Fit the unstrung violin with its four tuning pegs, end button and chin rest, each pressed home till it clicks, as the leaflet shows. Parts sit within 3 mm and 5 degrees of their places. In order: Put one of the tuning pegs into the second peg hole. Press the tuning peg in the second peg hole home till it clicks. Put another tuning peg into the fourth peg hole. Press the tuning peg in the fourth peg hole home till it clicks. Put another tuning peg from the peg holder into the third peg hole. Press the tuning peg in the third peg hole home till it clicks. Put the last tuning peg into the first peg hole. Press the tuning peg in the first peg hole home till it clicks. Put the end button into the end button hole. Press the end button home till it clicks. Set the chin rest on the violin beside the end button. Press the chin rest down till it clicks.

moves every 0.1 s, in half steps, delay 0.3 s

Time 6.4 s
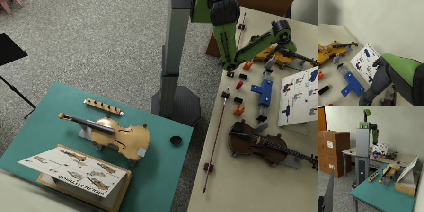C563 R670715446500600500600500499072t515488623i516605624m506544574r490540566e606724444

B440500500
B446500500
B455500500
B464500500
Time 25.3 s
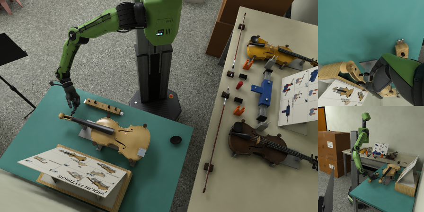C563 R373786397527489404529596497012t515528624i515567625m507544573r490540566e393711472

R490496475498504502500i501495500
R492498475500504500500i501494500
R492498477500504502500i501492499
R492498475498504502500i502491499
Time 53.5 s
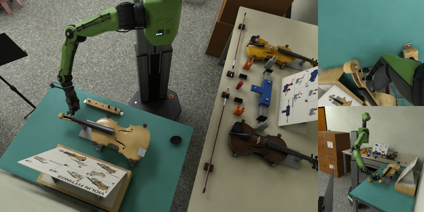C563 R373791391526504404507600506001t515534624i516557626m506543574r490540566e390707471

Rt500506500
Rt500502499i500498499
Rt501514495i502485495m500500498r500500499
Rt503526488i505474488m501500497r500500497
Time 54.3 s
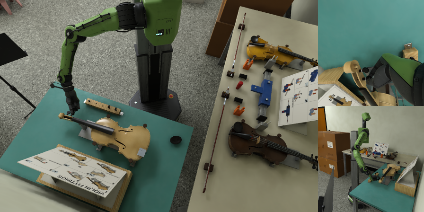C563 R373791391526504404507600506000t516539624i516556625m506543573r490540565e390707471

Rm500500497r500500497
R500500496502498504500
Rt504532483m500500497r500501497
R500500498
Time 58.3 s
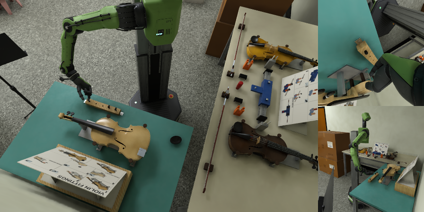C563 R391788415528510405566570527012t515528624i515565626m506544574r490540566e388700479

R539494541515510465500
R537494539515510465500
R537494539515508465500
R537492541515508465500
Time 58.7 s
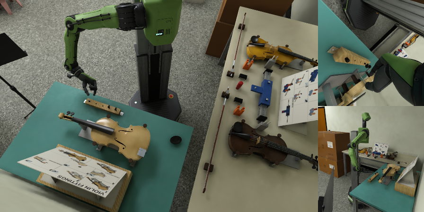C563 R398787424524514404583547528012t515528624i515565626m506544574r490540566e390701484

R539492541515510465500
R539492541515510467500
R539490539515510467500
R535490537514510469500
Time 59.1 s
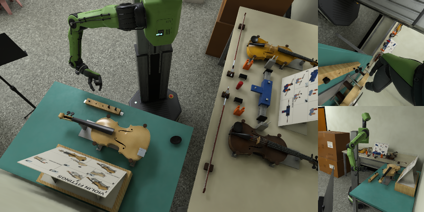C563 R406787433522519404594521526012t515528624i515565626m506544574r490540566e393702490

R532492533514508471500
R524492526510506477500
R517494519507504485500
R509496509505502492500
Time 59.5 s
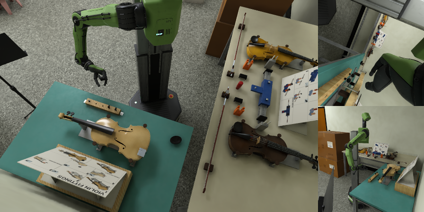C563 R413785441520525405598496520012t515528624i515565626m506544574r490540566e396704496

R504498502
hold
hold
hold
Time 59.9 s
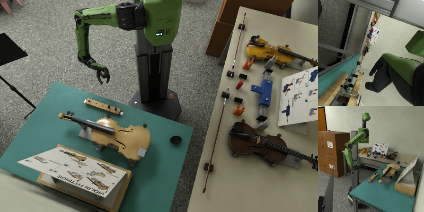C563 R417785444521527406597485517012t515528624i515565626m506544574r490540566e398704500

hold
R498500500
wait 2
R500498500
hold
B501500500
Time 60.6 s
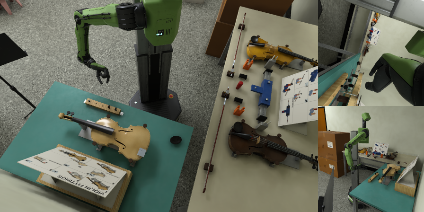C563 R416785444521527406597485517012t515528624i515565626m506544574r490540566e398704500

R500500500500502500500 B509500500
B524500501
B539500503
B549500504
B553500505
B551500504
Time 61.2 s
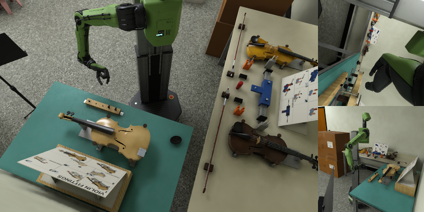C563 R417785442520526406597485517012t515528624i515565626m506544574r490540566e399704495

B541500504
B526500502
hold
hold
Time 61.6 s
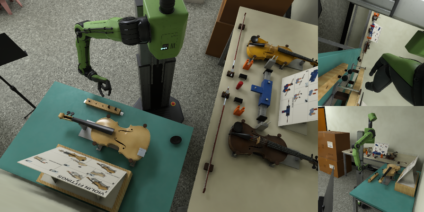C563 R422785420521527406597485518012t515528624i515565626m506544574r490540566e404704473

hold
hold
hold
R502518494504506504500
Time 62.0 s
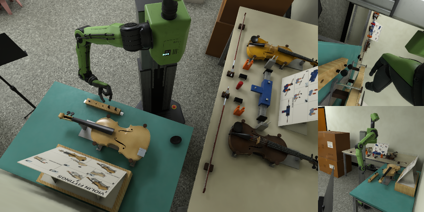C563 R424785411522527406597485518012t515528624i515565626m506544574r490540566e405704466

R502538496508514507500
R502550496507520509500
R504554494509522509500
R505548492509518509500
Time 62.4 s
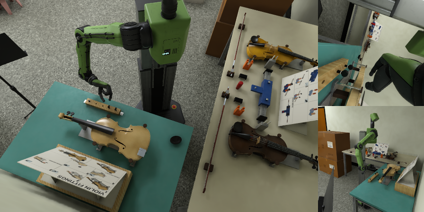C563 R424786411520528406598486517012t515528624i515565626m506544574r490540566e406705467

R502536494508514507500
R502520496
R502508500
hold
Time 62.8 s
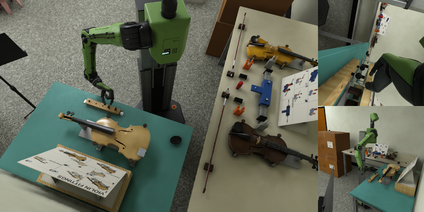C563 R424796411506534406599490503012t515528624i515565626m506544574r490540566e411711470

hold
hold
hold
hold
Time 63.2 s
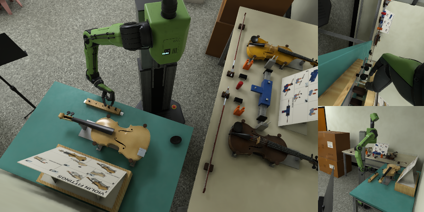C563 R424799410501536407600493499012t515528624i515565626m506544574r490540566e413713471

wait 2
R502510500500504502500t500502500i500497500
R502522500500510502500t501507498i501493498m500499499r500500499
R502524500500510500500t500502500i500498500m500500501r500500501
R502520500500508500500t500505499i500495499m501500500r500500499
R502512500500506500500t499498501i499502501m500500501r500500501
R502506500t500503499i500496499m500500499r500500499
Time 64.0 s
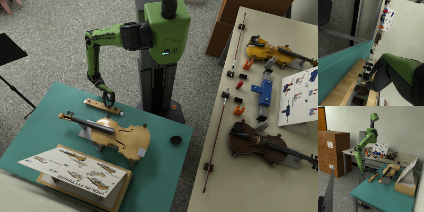C563 R424802410497536407600493494006t515532624i516561625m506544573r490540565e415715471

Rt500499500i500499500m500500501r500500501
Rt500502501i500497501
Ri500498501m500500501
Rt500503501i501496501
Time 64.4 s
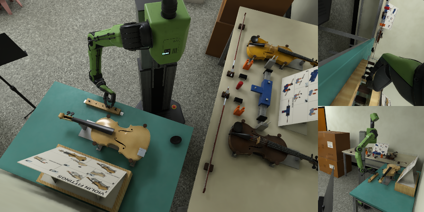C563 R424804410494536407599493491004t515533624i516560625m506544573r490540565e417718472

Rt500505500i501494500
Rt500506500i501494500
Rt500506499
Rt500505498i501493497r500500499
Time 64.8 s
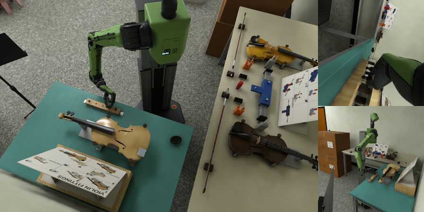C563 R424805410494536407599493491001t515535625i516557626m506544574r490540566e417718471

Rt501509496i501490496m500500497r500500497
Rt502513495i502487495
Rt502515495i502490496m500500497r500500497
Rt501514496i501492497m500500497r500500497
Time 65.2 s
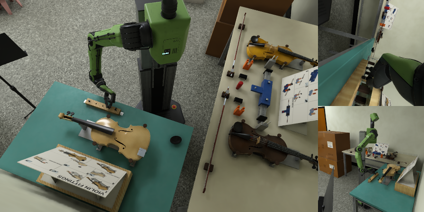C563 R424804410494536407599493491000t515535625i517553626m506544574r490540566e417718472

Rm500500497
Rm500500497r500500497
hold
Rm500500497r500501497
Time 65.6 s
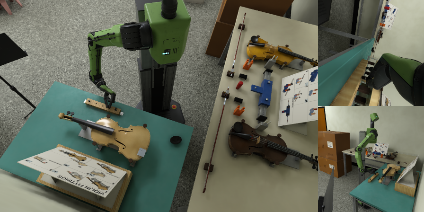C563 R424804410494536407599493491000t515534625i517551625m506544570r490540562e417718472

R498490500500496500500
R496470500500488500500
R482458499502480502500t501515495m500500497r500501498
R458460493504478506500
R431472487505480510500
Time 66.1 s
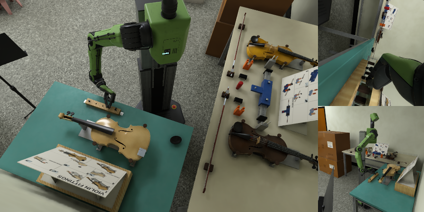C563 R424804410495536407599493492000t515534625i517551625m506544566r490541558e417717471

R409488483509486515500m500501499r500501499
R397500482513494519500
R393508484514502523500
R392510490514506525500
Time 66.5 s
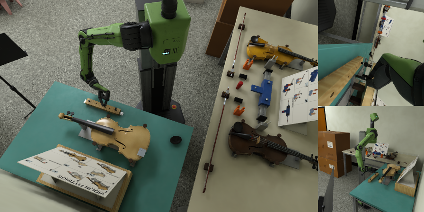C563 R416796409507538408600497507000t515534625i517551625m506544564r490542556e407708466

R394512492514510527500
R394512492516512529500
R394510494516514531500
R396510496516516531500
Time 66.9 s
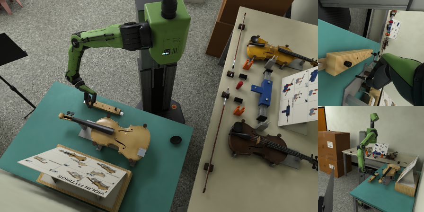C563 R394797405502548412599512509000t515534625i517551625m506545563r490543556e401706456

R400508496516520531500
R404506495514520531500
R408506495514520531500
R412504493514520531500t503515495i501493497
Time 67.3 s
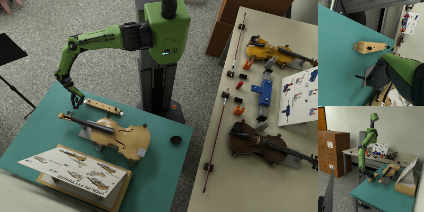C563 R371799404483556419595533502000t515534625i517551625m506545563r490543556e399705451

R416502492512522531500
R419498488510522531500
R423496484507522533500
R425494480507522533500
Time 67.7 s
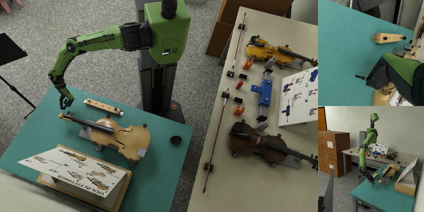C563 R353800403462557427586551494000t515534625i517551625m506545563r490543556e397704446

R431490479508524531500
R436486475506524531500
R442486471504524530500
R446484468504524532500
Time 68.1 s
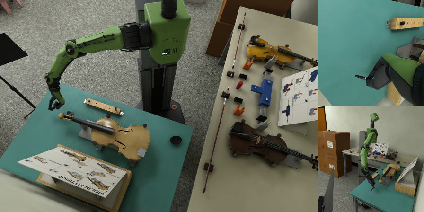C563 R333799400436548440568571485000t515534625i517551625m506545563r490543556e397705442

R455482462504524532500
R461478459502524530500
R467476455502524528500
R473474456502526528500
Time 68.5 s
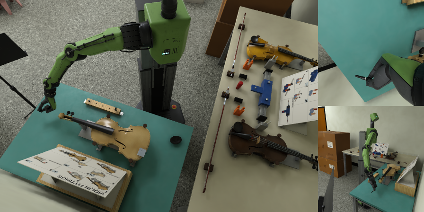C563 R319795395418534455547585477000t515534625i517551625m506545563r490543556e397706438

R479474454502528528500
R486472453504528526500
R494472451506530523500
R508476452507532519500
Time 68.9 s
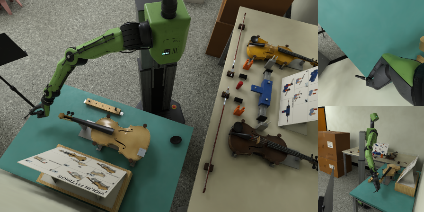C563 R312790387405515471523593472000t515534625i517551625m506545563r490543556e398709432

R524484454509536513500
R537490459514536505500t503516495i501494498
R547492464514536499500
R555492468514536495500
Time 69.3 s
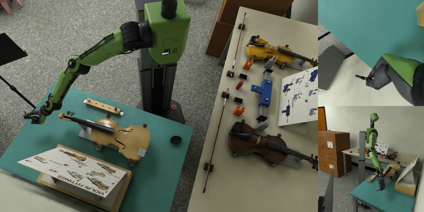C563 R310784378400499493501596473000t515535625i517551625m506545563r490543556e402714422

R560492473513534491500
R566492475513534489500
R570492479511534487500
R574494480509534483500
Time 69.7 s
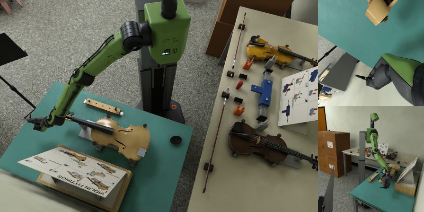C563 R319782371402498519495598483000t515535625i517552626m506545563r490543556e408719408

R580496480507534483500
R588504479505532482500
R592518479499530484500
R589536485495526488500
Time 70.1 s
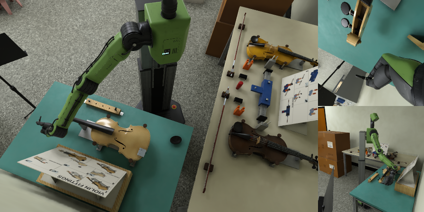C563 R334781367409505542502600492000t515535625i517552626m506545563r490543556e414720396

R577548494492520493500
R556544504494514500500
R529524514498506504500
R511508515502502506500
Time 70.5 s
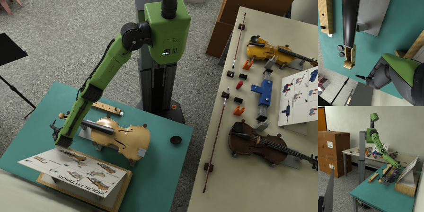C563 R353785363421515560512599491000t515535625i517552626m506545563r490543556e421721387

R501500510
hold
hold
hold
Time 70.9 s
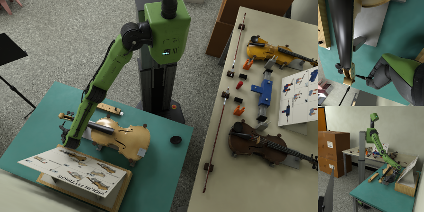C563 R361791365425515564510599489000t515535625i517552626m506545563r490543556e424725389

hold
hold
R500502502
R502506504
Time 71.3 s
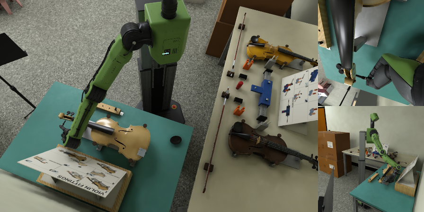C563 R361791366425514565509599489000t515535625i517552626m506545563r490543556e424725389

R502506504
R504502506
R504500506500502502500
R504500506500500502500
R504500506500500502500
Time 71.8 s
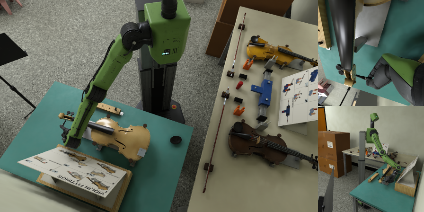C563 R361792366425514565509599489000t515535625i517552626m506545563r490543556e424725389

R503500508502500502500
hold
hold
hold
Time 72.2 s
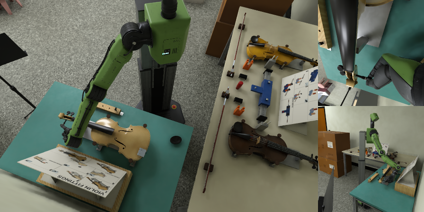C563 R362792368425512565507599490000t515535625i517552626m506545563r490543556e424726391

R502500504500500502500
R503500510500500504500
R505500514502500504500
R505500516502500504500
R507500517502500504500i501492497
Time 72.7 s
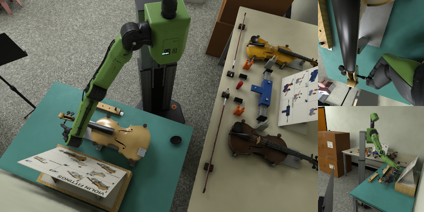C563 R362792368425511565506599490000t515536625i516552626m506545563r490543556e424727392

R507500517502502504500
hold
R502500506t503511497i501493498
R500500502t501504499i500498500
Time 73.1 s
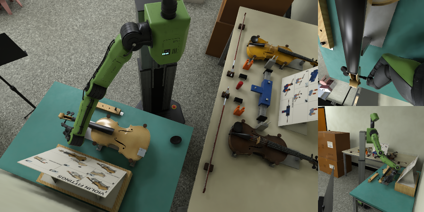C563 R363792370424509565504600491000t514536624i516553626m506545563r490543556e423729396

R500500500t500499500i500501500
R500498500500500498500t500498500i500502500
R500498498t500496500i500503500
R495496486498500496500t500496500i499504500
